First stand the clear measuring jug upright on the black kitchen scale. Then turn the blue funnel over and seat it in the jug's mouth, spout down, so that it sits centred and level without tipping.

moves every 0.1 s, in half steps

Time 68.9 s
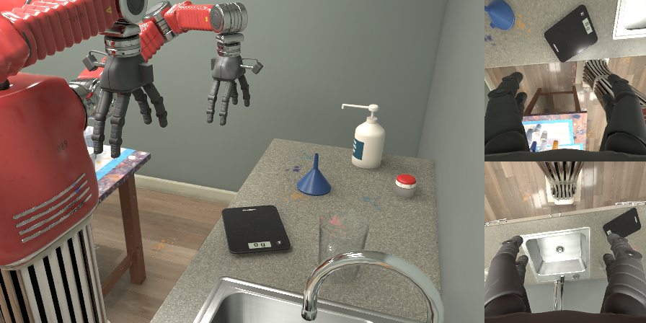C527 R449584450500600500542500591126t518426647i518574647m482574647r482426647e407539381 L491608544500600500458500409126t518574647i518426647m482426647r482574647e441562607

R498498500 L498498500
L500508500501500496500
L500526498502502490500
L500550498504504480500
L503572496504504472500
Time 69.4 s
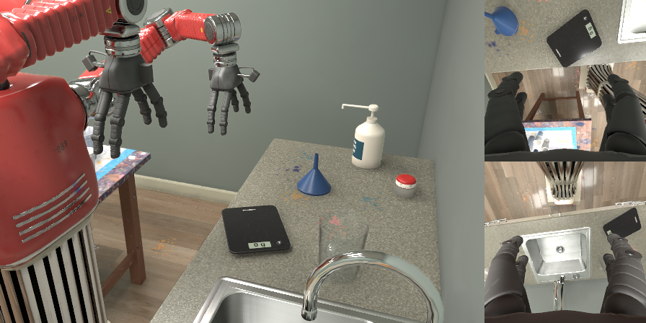C527 R449584450500600500542500591126t518426647i518574647m482574647r482426647e407539381 L492615543510599502457506410126t518574647i518426647m482426647r482574647e441568609

L504582493505504468500e497570524
L504584491505506468500e481520514
L506582489507508469500e482500508
L516582483506514471500e505524503
L530586472506522471500
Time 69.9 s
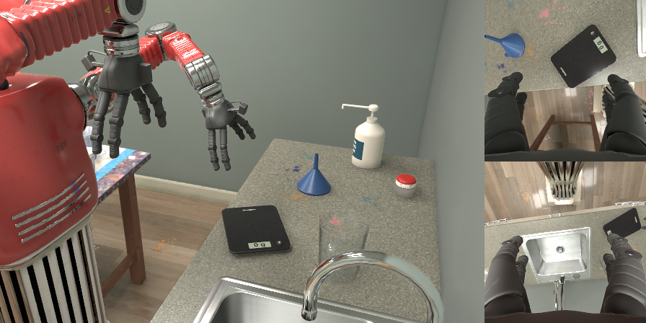C527 R448584450500600500542500591126t518426647i518574647m482574647r482426647e407539381 L495636540535594505454521414126t518574647i518426647m482426647r482574647e440578612

L547566463506530481500
L554542458508534493500
L558526455508536500500e560646466
L563514452509538506500e564626448
L568500447510542510500e572604427
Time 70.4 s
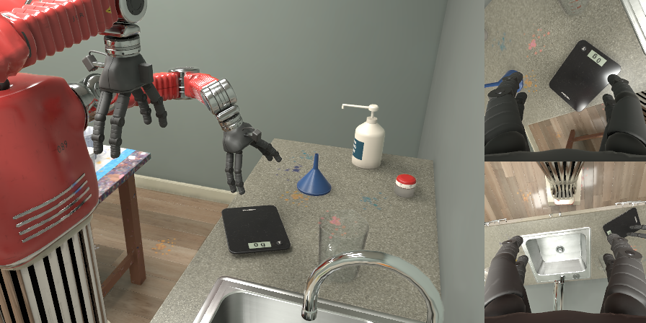C527 R449584450500600500542500591126t518426647i518574647m482574647r482426647e407539381 L511647528540592498429529436126t518574647i518426647m482426647r482574647e454608605

L576498438511546515500
R500498500 L581498435511550515500
L586496432511554515500
L586496432511554515500e573502403
L586496430513554517500e572482401
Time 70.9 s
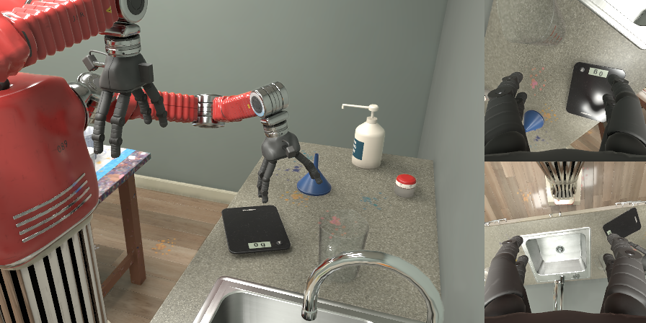C527 R449584450500600500542500591126t518426647i518574647m482574647r482426647e407539381 L532648510523597493405521478126t518574647i518426647m482426647r482574647e475622580

L586496432511554515500e565464403
L583496434511552515500
L580496441510546512500
L573498444510544512500e541454392
L563498452508540510500e531448402
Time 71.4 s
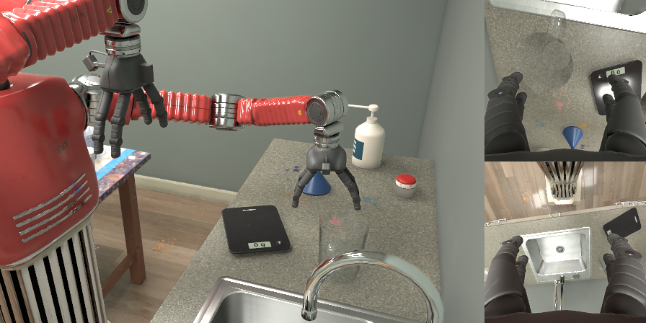C527 R449584450500600500542500591126t518426647i518574647m482574647r482426647e407539381 L553647493506600496403507523126t518574647i518426647m482426647r482574647e489612551

L556496458507534508500
L546498465507528508500
L536500473505522505500
L522500484504514503500
hold
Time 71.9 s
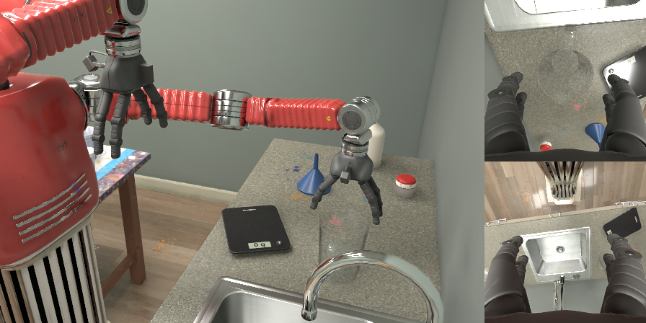C527 R449584450500600500542500591126t518426647i518574647m482574647r482426647e407539381 L562647486499600500409499542126t518574647i518426647m482426647r482574647e492602528

L502498502
hold
hold
hold
hold
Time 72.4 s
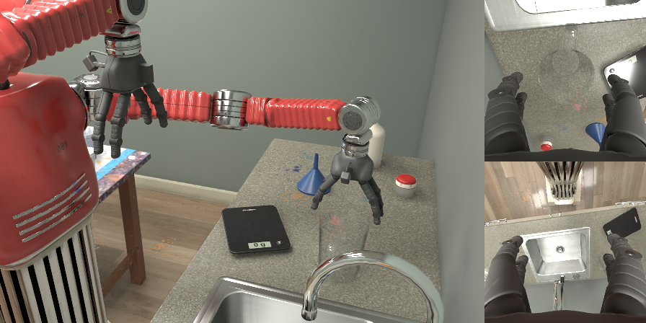C527 R449584450500600500542500591126t518426647i518574647m482574647r482426647e407539381 L562648486500600500409500542126t518574647i518426647m482426647r482574647e492601527

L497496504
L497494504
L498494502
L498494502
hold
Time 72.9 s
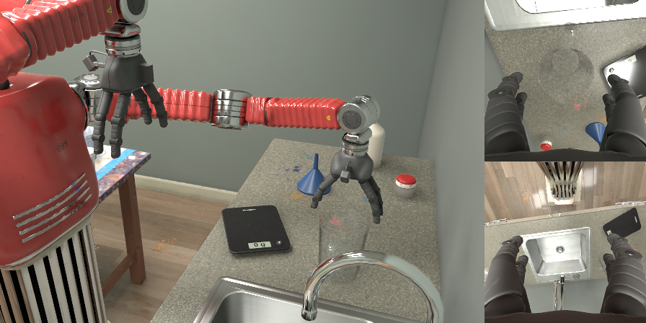C527 R449584450500600500542500591126t518426647i518574647m482574647r482426647e407539381 L562647486500600500409500542126t518574647i518426647m482426647r482574647e493601528

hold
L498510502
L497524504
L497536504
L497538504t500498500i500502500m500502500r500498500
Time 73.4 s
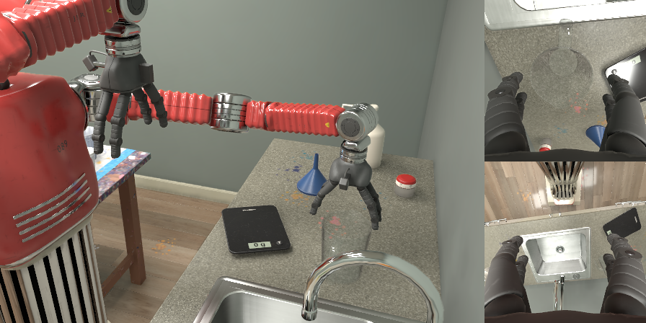C527 R449584450500600500542500591126t518426647i518574647m482574647r482426647e407539381 L562652487500600500409500542126t518574647i518426647m482426647r482574647e492604529

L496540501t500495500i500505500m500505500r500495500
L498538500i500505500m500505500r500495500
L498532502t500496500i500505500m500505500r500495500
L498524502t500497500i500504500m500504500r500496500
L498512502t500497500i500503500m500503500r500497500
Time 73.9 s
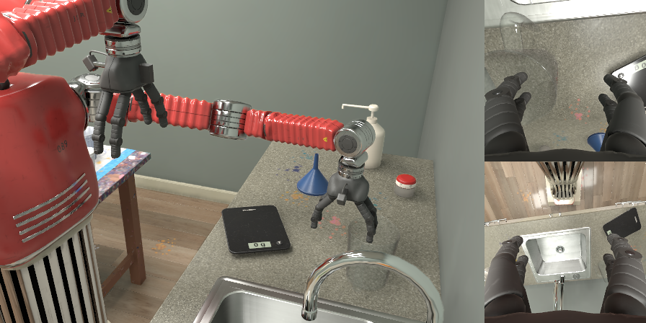C527 R449584450500600500542500591126t518426647i518574647m482574647r482426647e407539381 L562662487500600500409500542119t518568647i518433647m482433647r482567647e492609530

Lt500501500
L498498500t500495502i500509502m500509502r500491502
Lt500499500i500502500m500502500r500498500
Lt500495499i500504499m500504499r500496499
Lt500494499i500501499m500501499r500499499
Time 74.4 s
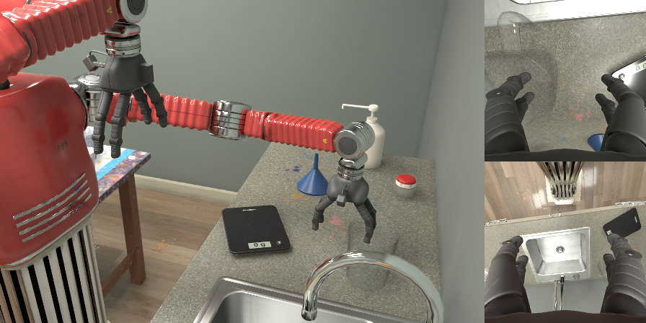C527 R449584450500600500542500591126t518426647i518574647m482574647r482426647e407539381 L562662487500600500409500542110t518564647i518439647m482439647r482561647e492609529

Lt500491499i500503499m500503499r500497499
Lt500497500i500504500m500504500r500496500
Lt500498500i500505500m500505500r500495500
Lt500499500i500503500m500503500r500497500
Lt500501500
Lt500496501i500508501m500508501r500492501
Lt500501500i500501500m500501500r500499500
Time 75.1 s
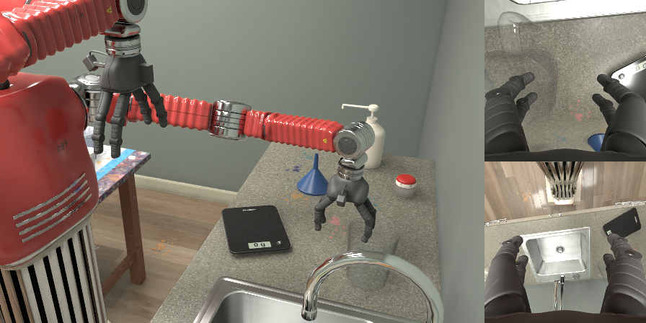C527 R449584450500600500542500591126t518426647i518574647m482574647r482426647e407539381 L562662487500600500409500542097t518557647i518444647m482444647r482556647e492609529

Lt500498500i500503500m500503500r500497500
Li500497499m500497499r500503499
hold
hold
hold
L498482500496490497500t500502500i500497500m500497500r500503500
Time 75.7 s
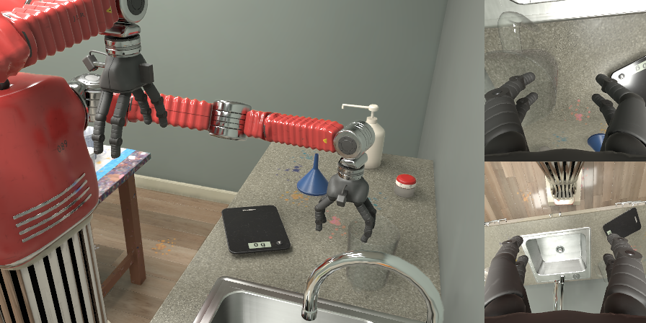C527 R449584450500600500542500591126t518426647i518574647m482574647r482426647e407539381 L562662487500600500409500541094t518555647i518445646m482445646r482555646e492609529

L500466498495480495500t500506499i500494500m500494500r500506500
L500446498491466492500t500509499i500491500m500491500r500509500
L499436494489452492500t500511500i500489500m500489500r500511500
L499446494488442489500t500511500i500488500m500488500r500512500
L502460490486434487500t500510500i500489500m500489500r500511500
